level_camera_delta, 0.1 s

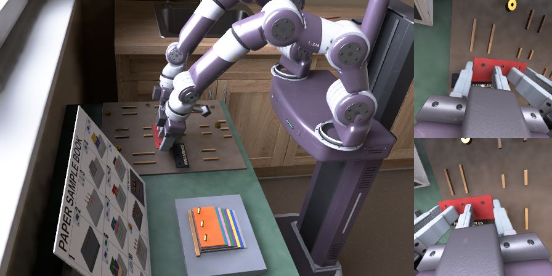R -86 674 989, -17 95 -27, -18 24 95, 38. L -70 674 903, -27 94 21, -18 -27 95, 38. Base. Camera 1555, 5 59 81, 100 -8 0

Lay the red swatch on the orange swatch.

R529498451499500499499 L529499456500500499499 B500500500
